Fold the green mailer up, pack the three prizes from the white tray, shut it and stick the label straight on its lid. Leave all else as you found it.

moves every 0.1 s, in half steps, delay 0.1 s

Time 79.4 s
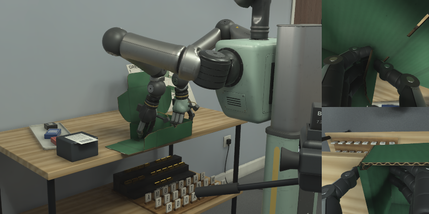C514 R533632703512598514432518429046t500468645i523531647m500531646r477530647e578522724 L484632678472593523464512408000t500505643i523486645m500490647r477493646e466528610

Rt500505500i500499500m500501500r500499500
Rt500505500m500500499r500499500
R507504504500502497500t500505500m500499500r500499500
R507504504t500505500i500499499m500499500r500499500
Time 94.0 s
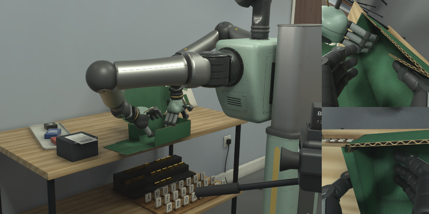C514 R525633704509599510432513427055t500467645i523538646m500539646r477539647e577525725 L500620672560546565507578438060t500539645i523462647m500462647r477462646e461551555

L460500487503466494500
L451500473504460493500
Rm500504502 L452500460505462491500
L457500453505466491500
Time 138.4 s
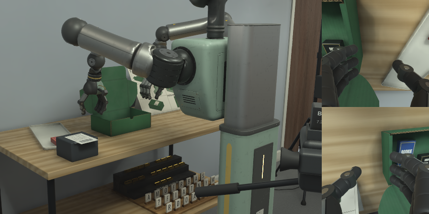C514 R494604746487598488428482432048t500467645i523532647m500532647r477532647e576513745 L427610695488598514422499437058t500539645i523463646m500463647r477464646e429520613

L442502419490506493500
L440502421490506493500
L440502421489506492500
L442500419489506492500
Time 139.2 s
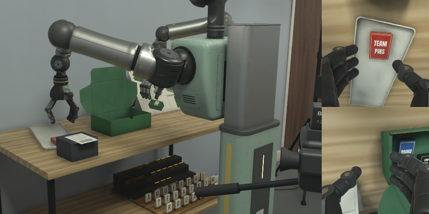C514 R494604746487598488428482432048t500467645i523532647m500532647r477532647e576513745 L402612662499600501417500445058t500539645i523463646m500463647r477464646e424522592

L498498496
hold
hold
L503498500
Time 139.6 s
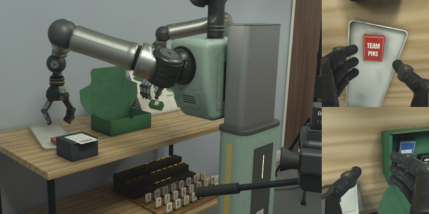C514 R494604746487598488428482432048t500467645i523532647m500532647r477532647e576513745 L400612660500600500416500445058t500539645i523463646m500463647r477464646e424521592

hold
L503498503
hold
L501498501
hold
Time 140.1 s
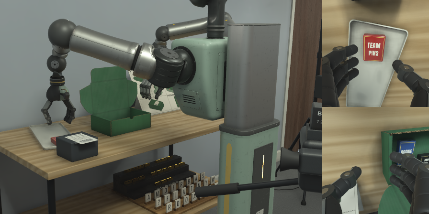C514 R494604746487598488428482432048t500467645i523532647m500532647r477532647e576513745 L400612660500600500416500445058t500539645i523463646m500463647r477464646e424521592

hold
L501518501t500502500i500498500m500498500r500498500
L502540504t500505500i500495500m500494500r500494500
L502558504t500509500i500491500m500491500r500491500
L502564504
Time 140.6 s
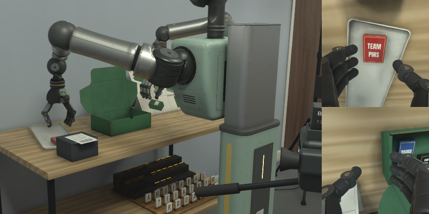C514 R494604746487598488428482432048t500467645i523532647m500532647r477532647e576513745 L400616661500600500416500445061t500540645i523461646m500462647r477462646e424524593

L501560501
L503550500
L501538499
L501526499
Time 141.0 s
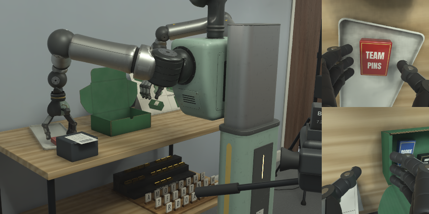C514 R494604746487598488428482432048t500467645i523532647m500532647r477532647e576513745 L400629662500600500416500445075t500547645i523454646m500455647r477455646e423530596

L501512499
hold
hold
hold
hold
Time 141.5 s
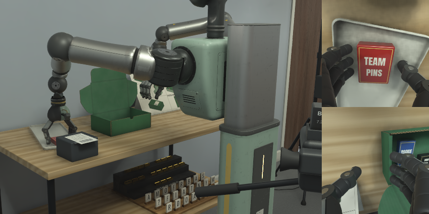C514 R494604746487598488428482432048t500467645i523532647m500532647r477532647e576513745 L400633662500600500416500445075t500547645i523454646m500455647r477455646e422532596

Lt500496500i500504500m500503500r500504500
Lt500492500i500507500m500507500r500508500
Lt500489500i500510500m500510500r500511500
Lt500488500i500511500m500512500r500512500
Lt500488500i500512500m500511500r500510500
Lt500497500i500502500m500502500r500502500
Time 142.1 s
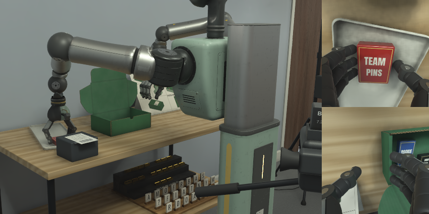C514 R494604746487598488428482432048t500467645i523532647m500532647r477532647e576513745 L400633662500600500416500445058t500539645i523463646m500463647r477464646e422532596

Lt500494499i500501500m500501499r500502500
Lt500491498i500502499m500502499r500503499
hold
Lt500491498i500506499m500505499r500505499
L503498500t500492499
hold
Lr500506500
L501492499e503490506
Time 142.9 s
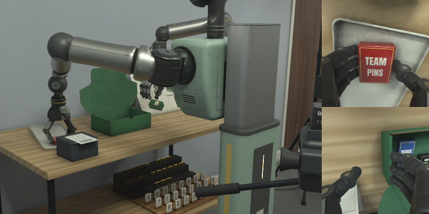C514 R494604746487598488428482432048t500467645i523532647m500532647r477532647e576513745 L400633662500600500416500445052t500536645i523466646m500466646r477467646e422532596

L501480499
L504454501
L506426503
L520416514500496500500
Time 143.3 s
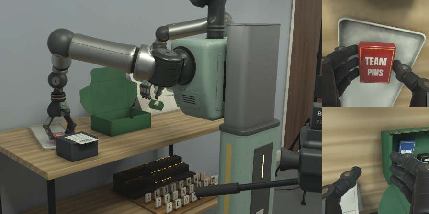C514 R494604746487598488428482432048t500467645i523532647m500532647r477532647e576513745 L400626662500600500416500445052t500536645i523466646m500466646r477467647e423529596

L547426534500494500500
L566448552500492500500
L578466563500490500500e517478552
L581476563500490500500e523470560
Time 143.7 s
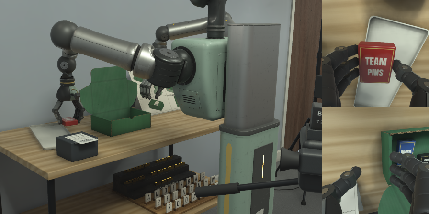C514 R494604746487598488428482432048t500467645i523532647m500532647r477532647e576513745 L411613670500600500419500441052t500536645i523466646m500466646r477467647e425523598

L581478563500490500500e525472563
L581480563501490499500e524484565
L581486563501492499500e527490567
L579490565500492500500e536482570
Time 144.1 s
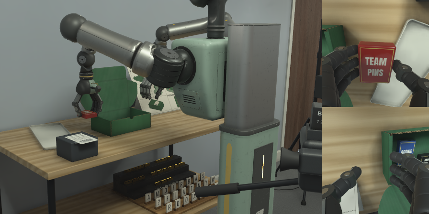C514 R494604746487598488428482432048t500467645i523532647m500532647r477532647e576513745 L428609684500600500424500435052t500536645i523466646m500466646r477467647e430517610

L576494568500494500500e540486574
L577498570501496499500e540498574
L575502569501496499500
L571512565
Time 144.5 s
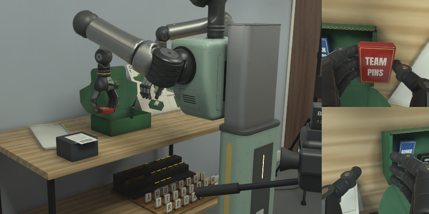C514 R494604746487598488428482432048t500467645i523532647m500532647r477532647e576513745 L445608699500600500427500432052t500536645i523466646m500466646r477467647e438514625

L562526559500498500500
L545544543
L523560519503498500500
L507566504
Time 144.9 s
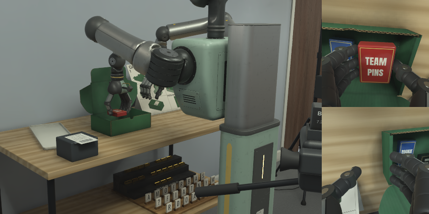C514 R494604746487598488428482432048t500467645i523532647m500532647r477532647e576513745 L457616711500600499428499431052t500536645i523466646m500466646r477467647e446519639

L500562497
L500552497
L500540497
L500530497
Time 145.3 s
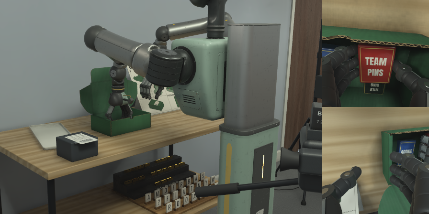C514 R494604746487598488428482432048t500467645i523532647m500532647r477532647e576513745 L457629711500600500428500431052t500536645i523466646m500466646r477467647e445528642

L501522496
L500512497
hold
L500502497
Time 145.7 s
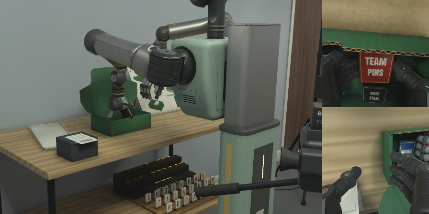C514 R494604746487598488428482432048t500467645i523532647m500532647r477532647e576513745 L457633711500600501428501431052t500536645i523466646m500466646r477467647e444531643

L500502497499500501500
hold
hold
L501498499500500500500
hold
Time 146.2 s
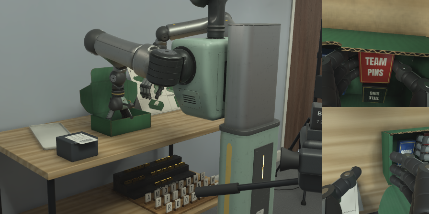C514 R494604746487598488428482432048t500467645i523532647m500532647r477532647e576513745 L457633711500600501428501431052t500536645i523466646m500466646r477467647e444531642

hold
hold
L500498497500500500500
Lt500491499i500504500m500503501r500505499
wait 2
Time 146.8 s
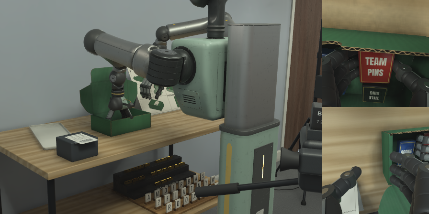C514 R494604746487598488428482432048t500467645i523532647m500532647r477532647e576513745 L457633711501600501428501431052t500536645i523466646m500466646r477467647e444531642

R500492500501492501500t500502500i500497500m500497500r500498500 Lt500494499i500503499r500504499
R500486503506482503500t500505500i500495500m500494500r500495500 Lt500498500i500501500m500501500r500501500
R499480507507474504500i500495500r500495500 Lt500501500i500500499m500500499r500499500
R499476507509470505500t500505500i500494500m500494500r500495500 L501496499i500499500m500499499
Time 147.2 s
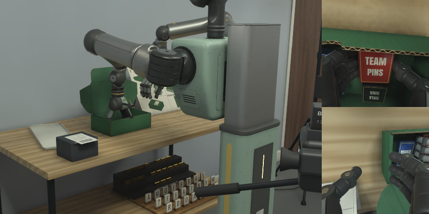C514 R494603747486598489433483428045t500468645i523530647m500530647r477531647e577512744 L457633711501600501428501431053t500536645i523465647m500466647r477467647e444531642

R499474507509468505500t500505500i500495500m500495500r500495500 L501478499499500501500t500501500i500499500m500498500r500499500
R499474507509468505500t500504499i500498499m500498499r500498499 L503454497t500501500i500498500m500498500r500499500
R499476507509468505500t500513496i500494498m500493498r500493498 L501432496t500504500i500496500m500496500r500497500
R497476509509468505500t500502500i500498500m500499500r500498500 L498418496500502500500i500496500m500496500r500494500
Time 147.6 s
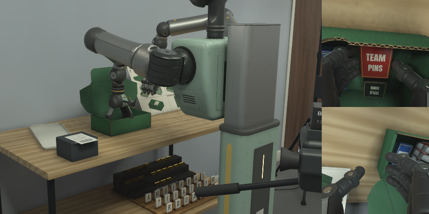C514 R493598749485598491452485413033t500473645i523524647m500524647r477525647e578509743 L457628711500600500428500431056t500538645i523464647m500464647r477465647e444529642

R497476509509468505500t500506499i500496500m500496500r500497500 L494410494501510501500r500495500
R499474510509468505500t500496502i500501501m500502501r500501501e500480489 L487408490503522503500m500498500
R500474508509468505500t500497501 L478418485504536504500
R499474507510468504500 L474430481507544504500e496448460
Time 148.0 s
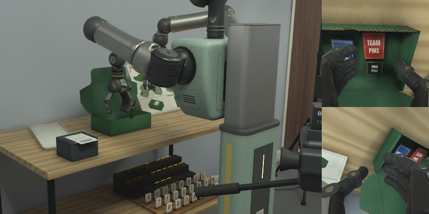C514 R493593752482598493476489404025t500479644i523521646m500521646r477522646e579505741 L455610710499600502422500437063t500541645i523461647m500461647r477461647e444518637

R497476509510468504500e500496497 L470438479509548505500
R496476507509468505500e500504503 L466440481509550505500
R495478509509468505500e499502501 L461442485509550505500
R492478511509468505500e494494494 L457444487509548505500
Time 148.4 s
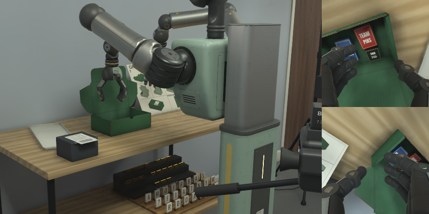C514 R492588754480598495500495400030t500476645i523522647m500523647r477523646e580503740 L449596707497600509405500468063t500541645i523460647m500460647r477460647e443507627

R487480510509468505500 L447450488509550508500
R485482510509468505500 L440454493509550508500
R478484512509468505500e480502498 L432462499509550505500
R473486513509468505500e473510502 L429470504509550505500
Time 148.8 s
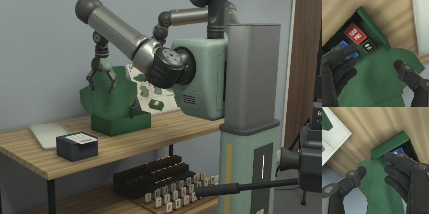C514 R490584757477597496524502403030t500476645i523523647m500523647r477523646e579502739 L438585705497599517400496505063t500541645i523460647m500460647r477460647e441501618

R469492515509468505500 L438478507507550507500
R464492515509468505500 L448484508509550508500
R459494514509468505500 L459492508510550507500
R459494514509468505500 L466498506509548505500e489518503
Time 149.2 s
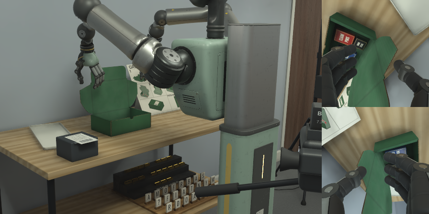C514 R482582760474597496547509412030t500476645i523523647m500523647r477523646e574502738 L424580707501597523409491541063t500541645i523460647m500460647r477460647e441500615

R463496512509472505500 L475500506507542507500e490520507
R472496512507480504500 L482500505506532506500
R486498506503490503500 L492498503503518503500
hold
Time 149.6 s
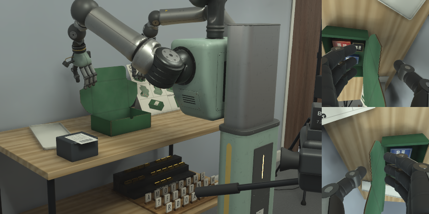C514 R474581763472596496564515424030t500476645i523523647m500523647r477523646e566503736 L418580709505596528426485566063t500541645i523460647m500460647r477460647e439503615

hold
hold
hold
hold
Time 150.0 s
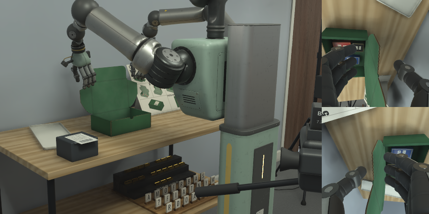C514 R474581764472596496564516425030t500476645i523523647m500523647r477523646e566503736 L418580710506596528428484567063t500541645i523460647m500460647r477460647e439503615

L500500497
hold
L501498496
L501498496
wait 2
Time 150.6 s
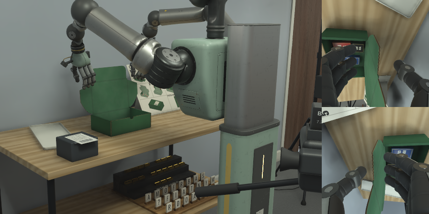C514 R474581764472596496564516425030t500476645i523523647m500523647r477523646e566503736 L417580709505596528428484567063t500541645i523460647m500460647r477460647e439503615

R499510499t500503500i500497500m500496500r500497500 L504510501t500496500i500503500m500504500r500504500
R494522497500502500500t500504500i500495500m500495500r500495500 L504524504t500493500i500507500m500507500r500507500
R490534496t500504500m500495500 L504536507500498500500t500490500i500510500m500510500r500510500
R487540496500504500500t500501500i500499500m500499500r500500501 L504540510t500488500i500512500m500511500r500511500
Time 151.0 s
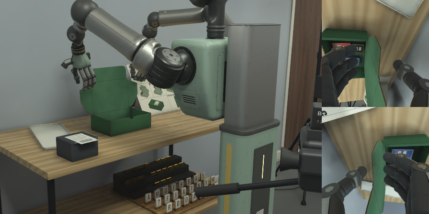C514 R473583764472596496564515424026t500477645i523521647m500520647r477521646e565504737 L418583710506596528428485567058t500539645i523463647m500463647r477463647e438504616

R491538497t500507498i500497499m500496499r500497499 L504536507500498500500t500488500i500512500m500512500r500512500
R494528497500504500500t500501500i500499500m500499500r500499500 L504526504t500488500i500512500m500512500r500512500
R497514497t500502500m500499500r500498500 L506514500t500497500i500501500m500501500r500501500
R500502497t500508498i500495499m500496499r500495499 Lt500491498i500504499m500505499r500505499
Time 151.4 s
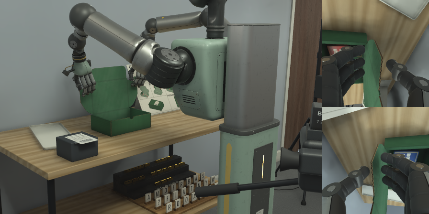C514 R471592763472596496562515423018t500481644i523517646m500517646r477518646e563508738 L418590712505596528427485566033t500526645i523476647m500476647r477476647e437508618

Rt500500501i500499500m500499500r500499500 Lt500498500i500502500m500502500r500502500
Rt500506498i500497499m500496499r500497499 Lt500495500i500505500m500505500r500506500
Rt500497502i500502501m500502501r500502501 Li500504500m500504500
Rt500497501 Lt500493498i500503499m500504499r500504499
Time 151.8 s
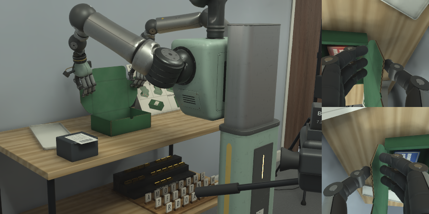C514 R470592763472596496561515423013t500484644i523515646m500515646r477515646e562509738 L419591712505596528427485566024t500521645i523480646m500480647r477480647e437509617

L501498499t500482493i500509497m500510497r500509497
Rt500502500i500497500m500497500r500497500 Lt500498500i500502500m500503500r500503500
Rt500504500i500495500m500495500r500494500 L501500499i500502501m500503501r500503501
R501500499i500495500m500495500 Lt500508503i500501501m500502501r500502501
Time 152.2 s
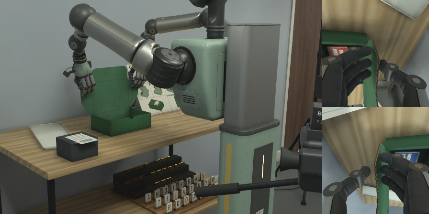C514 R470592763472596496561515423016t500482645i523516647m500516647r477517647e562509738 L418591712505596528427485566007t500511642i523486645m500487645r477487645e437509618

Rt500504500i500495500m500495500r500494500 L501500499i500503501m500504501r500504501
R501502499t500504501i500495500m500495500r500494500 L503500500i500504500m500505500r500505500
Rt500504501i500495500m500494500r500494500 Li500504500m500505500r500505500
R500502497t500505500i500495500m500494500r500497500 L501500499i500505500m500505500r500506500
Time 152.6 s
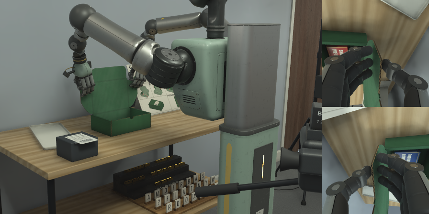C514 R470592763472596496561515423006t500487645i523510647m500510647r477510647e562509738 L418591712505596528427485566011t500518645i523487646m500489647r477489647e437509618

Rt500501500i500498500m500498500 L501502499i500504500m500505500r500505500
R503500494500506500500t500506497i500498499m500498499r500496498 L504502496500494500500i500504500
R508500488497516497500t500512494i500496497m500495497r500493497 L510500493498482496500i500505500
R514500483494528497500t500516492i500494497m500493496r500492496 L515498487498470493500t500496499i500501499m500502499r500503499
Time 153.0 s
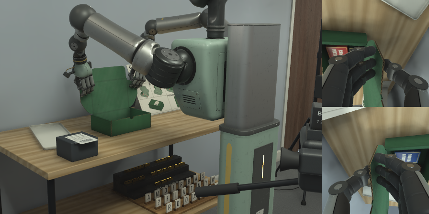C514 R470593763472596497560515422001t500488646i523507647m500507647r477507647e562509738 L419592712505596528426485565006t500519645i523492646m500495647r477495647e436509618

R515500478491538497500 L521498484497462492500t500491497i500503498m500504498r500505498
R515500476491542497500m500493497r500491496 L525498482497458492500t500486495i500504498m500506497r500507497
R514500477491546497500 L524500484497454492500t500486494i500505498m500506497r500508496
R511500477493546502500r500490496 L522500488501454493500m500506498r500509496e494502492
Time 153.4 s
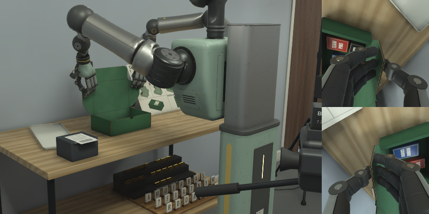C514 R473593759473596499539510408000t500490644i523505646m500506646r477508647e565510740 L422592709503596527411490544000t500516644i523496645m500498645r477496647e435510615

R509502479494546503500 L521500490503454494500t500489496i500503499r500510496
R508502477493546504500 L522500491504454493500
R505502477493546504500 L521500492507454493500m500506497
R504502479493544507500 L521502495507454493500t500488495m500507497r500510495
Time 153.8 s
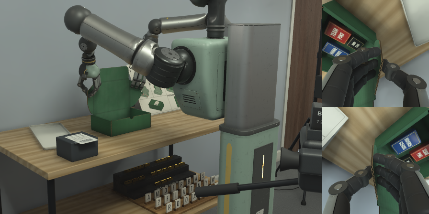C514 R475593755472596504505505400000t500490644i523505646m500506646r477508647e569511742 L427592707498596528401495511000t500514644i523499644m500498646r477496647e433510612

R504504479493544507500 L521502495507454493500
R504504479493546510500 L521502498508454491500
R501504479493546510500 L520502500511454491500
R500504480493544510500 L520502500511454491500e497508497
